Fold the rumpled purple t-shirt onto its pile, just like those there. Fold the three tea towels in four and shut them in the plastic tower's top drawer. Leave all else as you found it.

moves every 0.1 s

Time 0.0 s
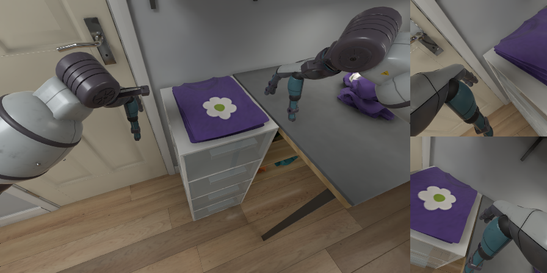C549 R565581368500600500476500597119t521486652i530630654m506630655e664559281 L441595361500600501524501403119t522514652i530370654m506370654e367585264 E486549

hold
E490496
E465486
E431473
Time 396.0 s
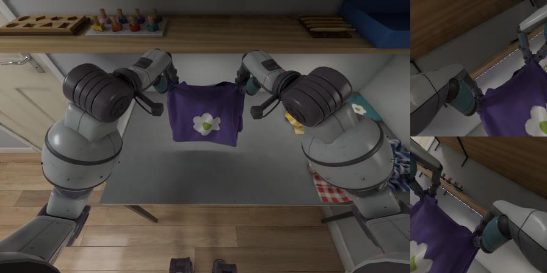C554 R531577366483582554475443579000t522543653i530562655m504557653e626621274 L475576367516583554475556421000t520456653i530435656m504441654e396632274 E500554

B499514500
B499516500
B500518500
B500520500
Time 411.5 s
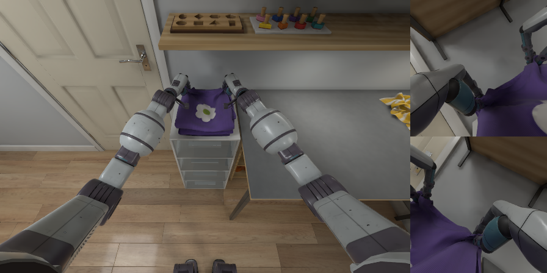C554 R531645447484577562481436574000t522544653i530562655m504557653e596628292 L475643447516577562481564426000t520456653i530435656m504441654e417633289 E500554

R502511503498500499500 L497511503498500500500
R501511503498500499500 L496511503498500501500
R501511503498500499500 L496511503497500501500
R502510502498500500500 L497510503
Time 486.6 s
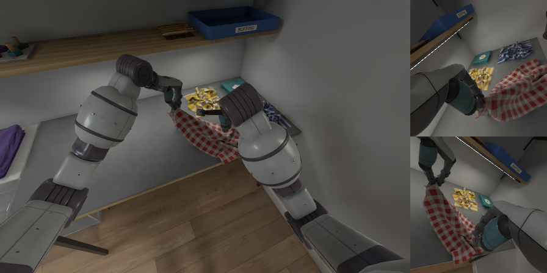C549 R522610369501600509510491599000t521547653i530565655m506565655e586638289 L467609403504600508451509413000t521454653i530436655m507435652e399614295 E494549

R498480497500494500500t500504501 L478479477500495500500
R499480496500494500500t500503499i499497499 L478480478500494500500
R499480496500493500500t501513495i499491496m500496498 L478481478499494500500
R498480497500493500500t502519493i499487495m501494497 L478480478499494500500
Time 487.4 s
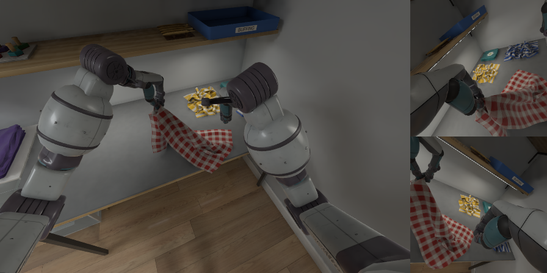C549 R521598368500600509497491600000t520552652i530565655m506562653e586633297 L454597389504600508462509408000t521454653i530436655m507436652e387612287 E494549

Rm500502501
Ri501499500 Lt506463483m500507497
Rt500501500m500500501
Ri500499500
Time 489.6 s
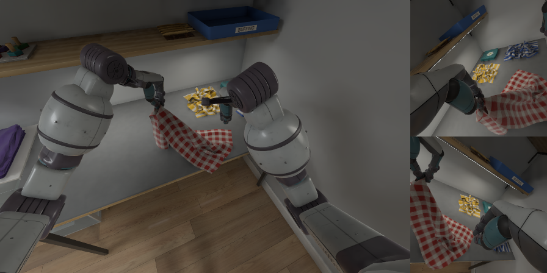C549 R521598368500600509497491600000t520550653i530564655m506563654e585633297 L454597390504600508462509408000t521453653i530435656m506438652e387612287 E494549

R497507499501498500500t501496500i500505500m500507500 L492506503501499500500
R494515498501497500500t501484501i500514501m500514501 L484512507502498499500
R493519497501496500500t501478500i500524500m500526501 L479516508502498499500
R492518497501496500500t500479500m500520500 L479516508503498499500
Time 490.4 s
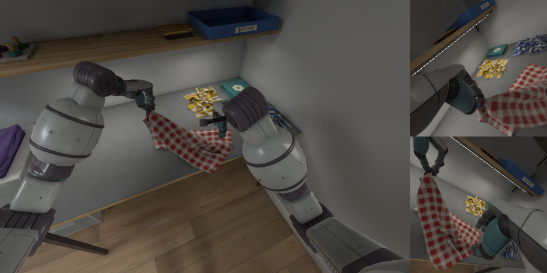C549 R516611366499599513488487598046t521525653i530591654m506591654e589638286 L440608396505599514467515407000t521453653i530435656m506438652e382616278 E494549

R493518497501496501500 L480515508503498499500
R493518497501496501500 L479516508502498500500
R493519497501496500500 L480516509502498500500
R493518498502496500500 L480515509503497499500
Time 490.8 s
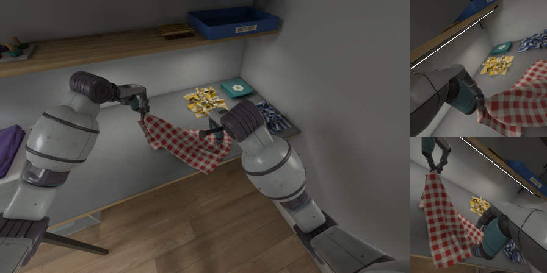C549 R513619365498599514482486597046t521524653i530591654m506591654e592641280 L431614400505598517470518406000t521453653i530435656m506438652e380617273 E494549

R493520499501495501500 L480516507503497499500
R492520500499495501500 L480515506503497500500
R492520501499495500500 L481514507503497500500
R492520501499495500500 L481515507503497499500
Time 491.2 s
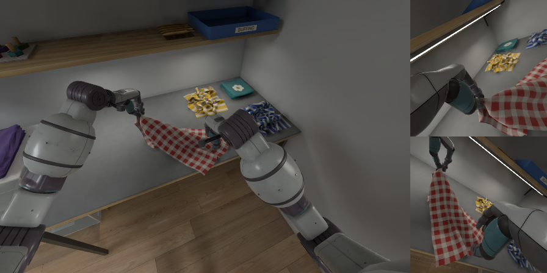C549 R509627365497599513475486596046t521524653i530591654m506591654e593642276 L423621403506598521474522406000t521453653i530435656m506438652e379619268 E494549

R493520501499495500500 L480514507503497499500
R493519501499494500500 L480514506503498500500
R492519501499494500500 L480514506503498500500
R492520501499495500500e505499497 L481514506503497499500
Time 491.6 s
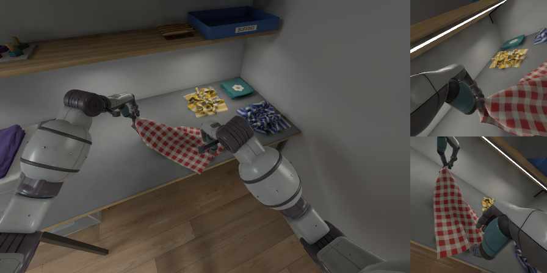C549 R506636365496599511467488594046t521524653i530591654m506591654e595643273 L414627406506597525478526406000t521453653i530435656m506438652e378621264 E494549

R492520500499495500500 L481515506503497499500
R493519500499495500500 L483514506503497500500
R496511500499497500500 L489508504502498500500
R499504501
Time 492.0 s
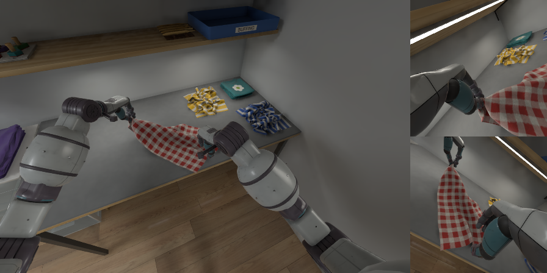C549 R504643365496600509461490592046t521524653i530591654m506591654e596643272 L407632408506596529481529406000t520453653i530435656m506438652e378622262 E494549

hold
hold
L500500500
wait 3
R499501499
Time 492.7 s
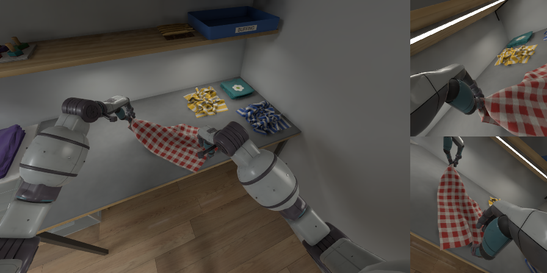C549 R503643365496600509461490592046t521524653i530591654m506591654e596643272 L407632408506596529481530406000t520453653i530435656m506438652e378622262 E494549

R493507499499504500500
R487513499498508500500
R483517498498510499500
R483518498498510499500
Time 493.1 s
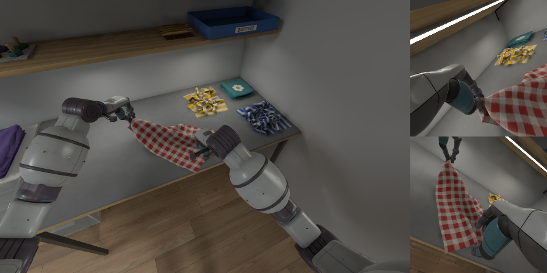C549 R499648365497600507470492595046t521524653i530591654m506591654e589646270 L407632408506596529481530406000t520453653i530435656m506438652e378622262 E494549

R484518498499510499500
R484517498499510499500
R484517498498510499500
R484517499498509499500
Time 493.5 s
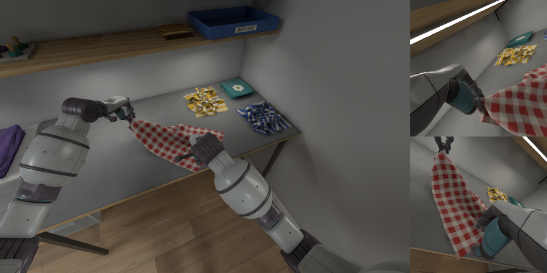C549 R492655364499600505484495599046t521524653i530591654m506591654e578649268 L407632408506596529481530406000t520453653i530435656m506438652e378622262 E494549

R490518500499506500500
R496519500
R500519499
R501518499
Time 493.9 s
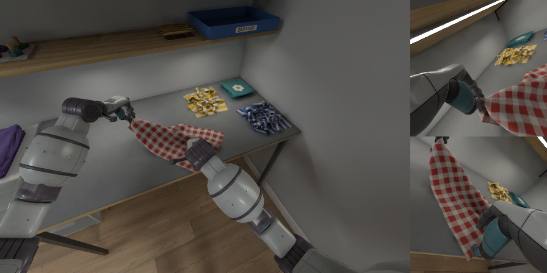C549 R490663364499600503490496599046t521524653i530591654m506591654e574651265 L407632408506596529481530406000t520453653i530435656m506438652e378622262 E494549

R501511500
hold
hold
hold
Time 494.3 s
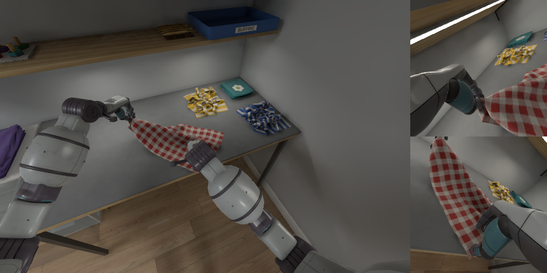C549 R490665364499600503489497599046t521525653i530591654m506591654e575651264 L407632408506596529481530406000t520453653i530435656m506438652e378622262 E494549

R500503500t501500500
R500503501t501504500i500497500m500497500
R500503502t501506500i500496500m500495500
R500503503t501505500i500496500
R500503503t501500500i500496500m500495500
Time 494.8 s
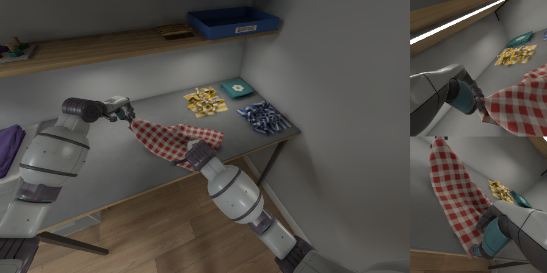C549 R490665364499600503489497599042t521525653i530587654m506587654e575651265 L407632408506596529481530406000t520453653i530435656m506438652e378622262 E494549

R500503504i500496500m500495500
R500504504i500496500m500495500
R500504503i500496500m500495500
R500504503i500496500m500495500
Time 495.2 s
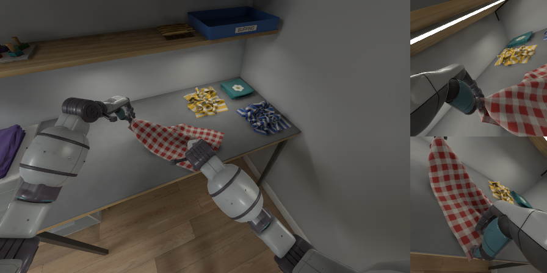C549 R489665365499600503489497599040t521521653i530582654m506581654e574651265 L407632408506596529481530406000t520453653i530435656m506438652e378622262 E494549

R500504503i500496500m500495500
R500504504i500496500m500495500
R500504504t501504500i500495500m500495500
R500504504i500495500m500495500e504499502
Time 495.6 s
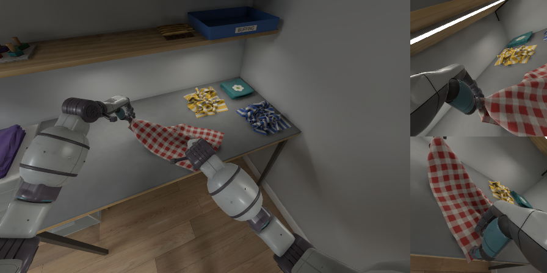C549 R489665366499600503489497599037t521518653i530577655m506575654e574651266 L407632408506595529481530406000t520453653i530435656m506438652e378622262 E494549

R500504504i500495500m500495500
R500504504i500495500m500495500
R500504504i500495500m500495500
R500504504i500495500m500495500
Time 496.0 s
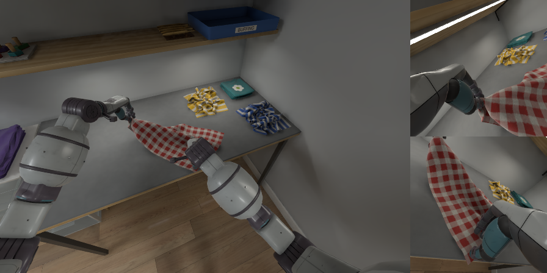C549 R489665367499600502489498599033t520516654i530571655m506568655e574650267 L407632408506595529481530406000t520453653i530435656m506438652e378622262 E494549

R500504505i500495500m500495500
Ri500495500m500495500
R500504504i500494500m500495500
Ri500494500
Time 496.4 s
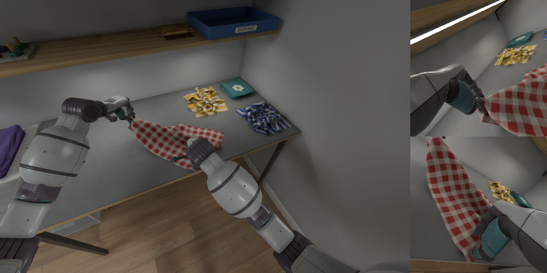C549 R489665368499600502489498599027t521517654i530565655m506562655e574650268 L407632408506595529481530406000t520453653i530435656m506438652e378622262 E494549

Rt501518499i500494498m500497499
Rt501510500i500498500m500499500
Rt502521497i499494498m500496498
Rt503532492i499484493m501492495
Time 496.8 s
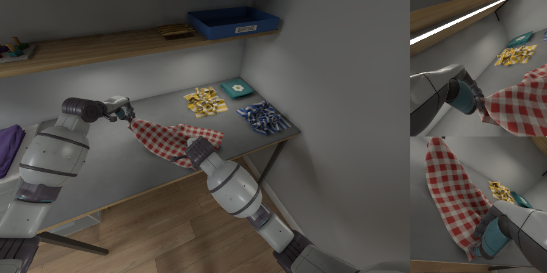C549 R489665368499600502489497599014t521525654i530559654m506559654e574650268 L407632408506595529481530406000t520453653i530435656m506438652e378622262 E494549

Rt501518498i500496499m500498499
Rt502520495i501492496m500497498
Rt504531489i501482491m500494497
Rt504532487m501493496
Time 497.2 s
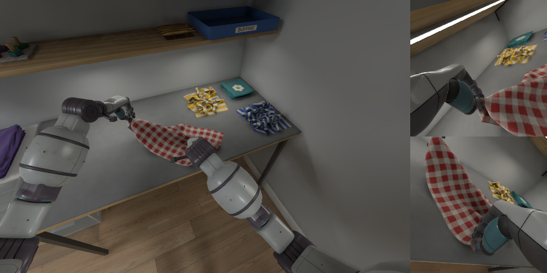C549 R489666368499600503489497599000t521544651i532554652m506553651e574650267 L407632408506595529481530406000t520453653i530435656m506438652e378622262 E494549

Ri496483491
R501502500t505529488i498481490m501497498
hold
R501501500
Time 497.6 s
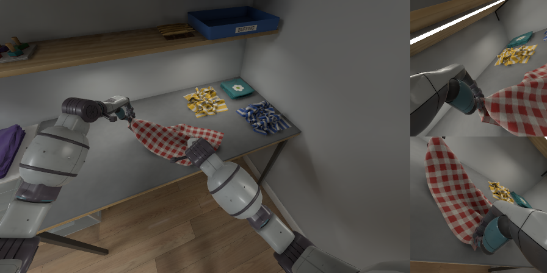C549 R489666368499600504489496599000t520545651i530555652m507552650e574650267 L407632408506596529481530406000t520453653i530435656m506438652e378622262 E494549

R501494500 L500498498
R500485500501500500500 L500494495
R500478500502500500500 L500491494
R500477499 L499491493
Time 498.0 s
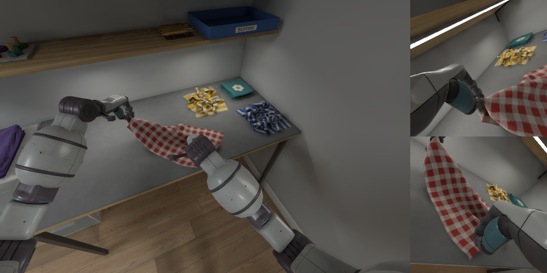C549 R489659368499600506490494599000t520545651i530555652m507553651e574650268 L407629406506595529482530406000t520453653i530435656m506438652e377622261 E494549

R502478499502499500500 L499491491
R503478499504498500500 L499489489500499500500
R506478498504497500500i499484490m500500498 L500488488501499500500
R506478498504497501500 L501487487
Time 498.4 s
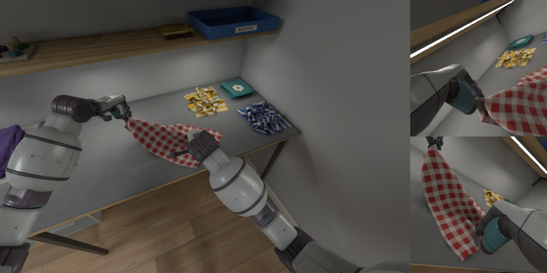C549 R491650368498599511486489598000t520547650i529557653m507555650e575649270 L407624402505595530482531407000t520453653i530435656m506438652e375621258 E494549

R506478498505497501500i499484490e512496503 L500488487501499500500
R506478498505497501500t504521491i500486492m500499499e512496504 L499488487
R506478498504497501500t503514494i500490495m499501500e510496504 L500488487500499499500
R506479499504497501500t502506496i502494497m499503501e508497504 L500488487501499499500
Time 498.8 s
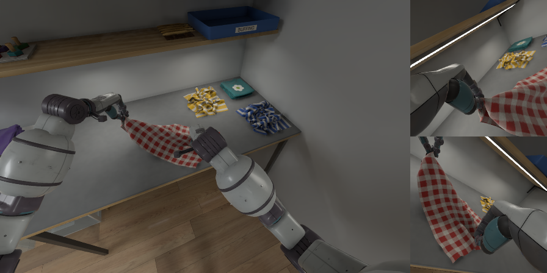C549 R493640367496598517482482597000t520548650i529560653m506557650e580648271 L407619396506595532484532407000t520453653i530435656m506438652e372621254 E494549

R505478499504497501500t502499499i503499499m499505502e508497504 L500488487
R505478498504497501500t500491502i501504502m499507504e508497504 L500488487500499500500
R506477498505498501500t500490502i501506502m499506503e509496504 L499487488501499500500
R506479498505498500500t500491502i501507502m500504502 L500488488501499500500
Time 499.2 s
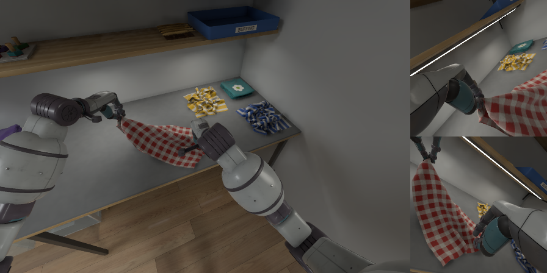C549 R496630367494597524479475595004t520540651i531564654m505564654e584646273 L407613391505594533485534407000t520453653i530435656m506438652e370620250 E494549

R506479498504497500500t500499502i500504501 L500488487
R505478499504497501500t500500502i499501501 L500487488500499500500
R504485499503498501500t501503501i499499500 L500492492
Rt501505500
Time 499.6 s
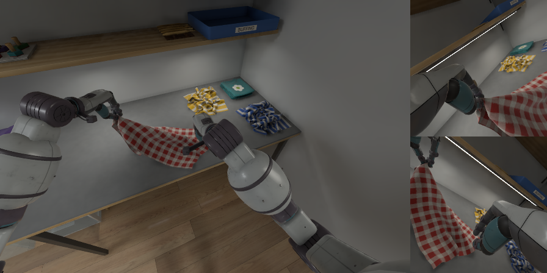C549 R497623367493595529476470592006t520539653i530566655m505565655e587645275 L407609386505594534486534407000t520453653i530435656m506438652e368619247 E494549

Rt501505500i500499499 L500500499500500500500
Rt500504500i500499500
Rt500504500m501500500
Rt500504500
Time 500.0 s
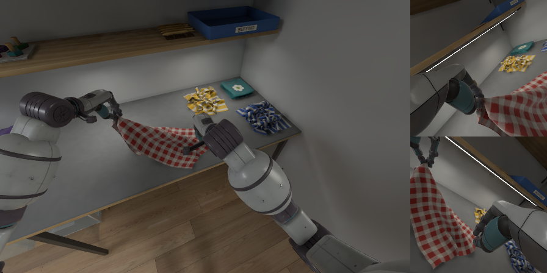C549 R497623366493596529476470592000t521545653i530565655m506565655e587645274 L407609386505594534487534407000t520453653i530435656m506438652e368619247 E494549

Rt500504500i499499499m500499500
Rt500504500m500499500
Rt500504500
Rt501505499i500496499m500498499
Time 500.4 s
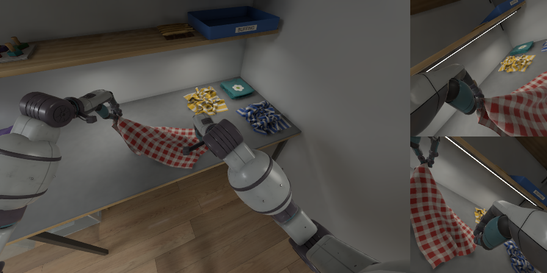C549 R497623366493596529476470592000t521549653i529565654m506564655e587645274 L407609386505594534486534407000t520453653i530435656m506438652e368619247 E494549

Rt502517494i500487496m500494497
R498504501499500500500t502511495i500492497m500499498 L500504503
R494511502497501499500t501492500i500510501m500515502 L500509506
R492517502495502499500t501475501i500529502m500532504 L501512509499500500500
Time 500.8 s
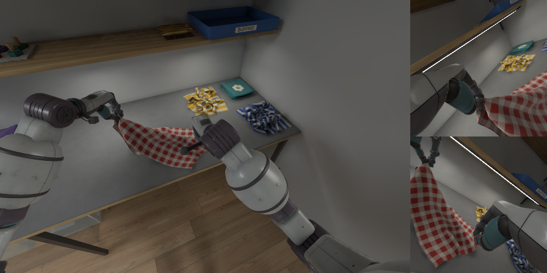C549 R496626367494596526477473594002t522548652i530569655m506571654e585645275 L407612388505594534486534407000t520453653i530435656m506438652e369620248 E494549

R492518503495502499500t501472502i501526501m500524501 L500512510
R492517502496502499500t500477501i500521499m500517499 L500512510499500500500
R492517502496502499500m500508499 L501512509
R492517502495502499500i499505499 L501512509
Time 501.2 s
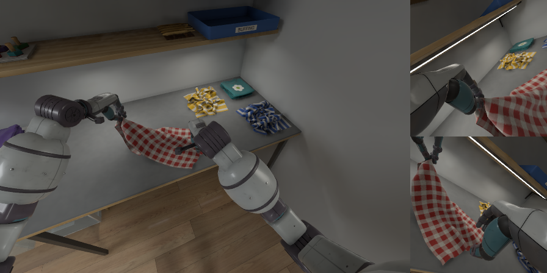C549 R493634367496598519479480596054t522521654i530595655m505595655e581646274 L407617392505595532486532406000t520453653i530435656m506438652e371621250 E494549

R492517502495502499500 L501513509499500500500
R492517502495502499500 L501513510
R492517502495502499500 L501513509
R492517502496502499500e492500502 L501513509499500501500
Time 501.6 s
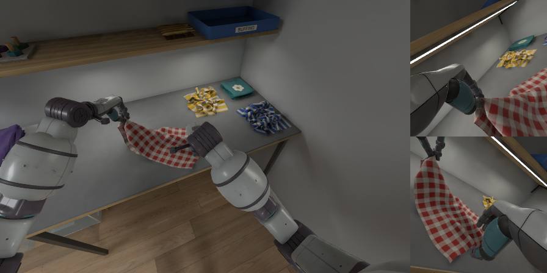C549 R489641368497599512482488598056t522520654i530596654m505596655e576647275 L408623396505595531486531406000t520453653i530435656m506438652e373622252 E494549

R492517502496502499500 L501512509
R493517503495502499500 L500511510
R492518502495502499500 L500513509499500500500
R493517502496501499500e498499505 L500509507
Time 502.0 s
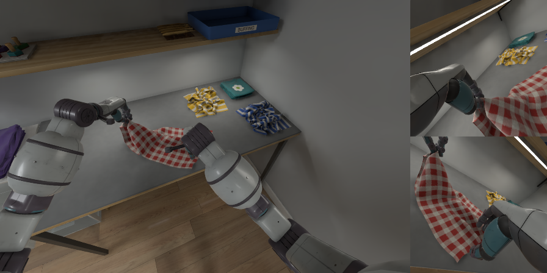C549 R486649369499600505484495599056t522520654i530596654m505596655e571647275 L408628400504596529486529405000t520453653i530435656m506438652e375623255 E494549

R495516501496500500500e505497507
R498515502497500500500e509495508
R498515502497500500500e507495507
R498515502497500500500e502497504
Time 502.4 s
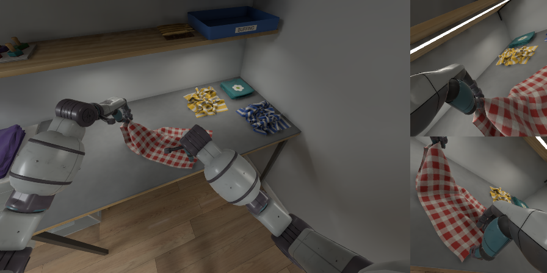C549 R485655369500600500484500599056t522520654i530596654m505596655e574646279 L408628400504596529486530406000t520453653i530435656m506438652e375623256 E494549

R497516501496500500500
R498512501497500500500 L500501500
hold
R500500500
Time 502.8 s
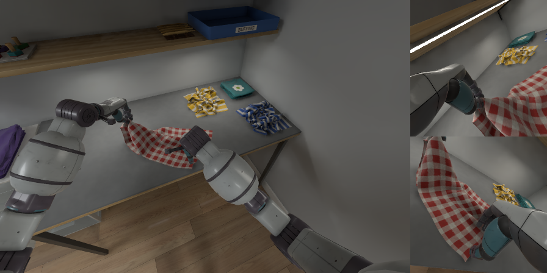C549 R484659369500600497485503599056t522520654i530596654m505596655e573646279 L408628400504596529486530405000t520453653i530435656m506438652e376623256 E494549

hold
hold
hold
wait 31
R499507500
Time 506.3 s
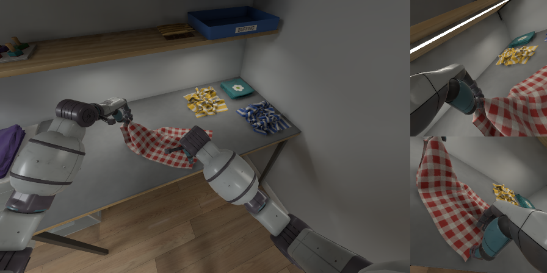C549 R484659369500600497484503599056t522520654i530596654m505596655e573646279 L408628400504596529486530406000t520453653i530435656m506438652e376623256 E494549

R498513500
R498516499501500500500
R498514500
R499509499m500501500
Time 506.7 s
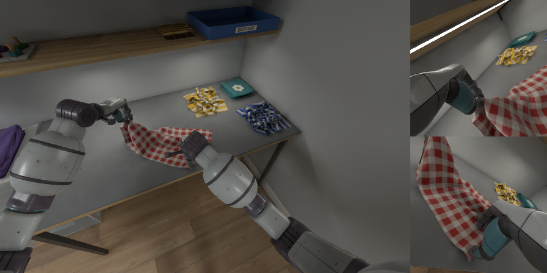C549 R483665369500600498484502599056t522520654i530596654m506595655e573647276 L408628400504596529486530405000t520453653i530435656m506438652e376623256 E494549

R499503500
Rm500502500
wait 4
Rm501502501
hold
Ri500501501
Rm500503501
hold
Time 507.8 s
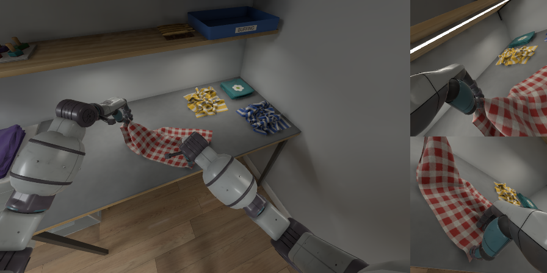C549 R483665370500600499485501599056t522519654i529596655m506596655e573647276 L408628400504596529486530406000t520453653i530435656m506438652e376623256 E494549

hold
Ri501501500m500502500
Lt506462482
Ri501502499
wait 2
R500502500
Ri500499501
hold
Ri499499500m499501501
